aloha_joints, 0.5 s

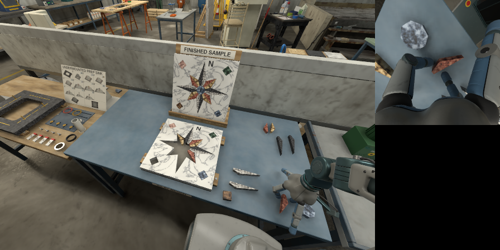R joints 84 -85 3 139 0 38 -88, 328 -157 28, 0 1 -100, 1 100 1, 34, tips 0 -27 157, 124 0 138, 0 26 157, -124 0 138. Torso joints 561. Base. Camera 16 187 693, 65 21 -73, 30 -95 0
[1.468, -1.492, 0.045, 2.434, -0.008, 0.666, -1.534, 0.21, 0.000, -0.027, 0.157, 0.124, 0.000, 0.138, 0.000, 0.026, 0.157, -0.124, 0.000, 0.138, 0.561, 0.000, 0.000, 0.000]

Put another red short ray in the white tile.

[1.467, -1.490, 0.052, 2.438, -0.007, 0.655, -1.534, 0.11, 0.000, -0.019, 0.157, 0.124, 0.000, 0.138, 0.000, 0.017, 0.157, -0.124, 0.000, 0.138, 0.561, 0.000, 0.000, 0.000]
